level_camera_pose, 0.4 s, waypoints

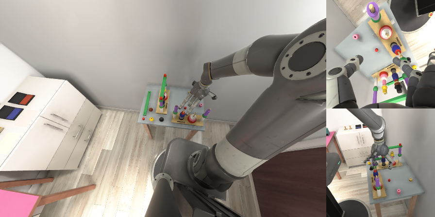R 223 649 417, -4 100 3, -72 0 -70, 83, tips 0 -62 176, 30 125 157, 0 45 178, -30 125 157. Camera 870, 0 88 48, 100 0 0
R556662354496600503428500430083t500500500i500500500m500500500r500500500

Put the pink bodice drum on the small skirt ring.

R565667361501600498419500442055t500516500m500488500
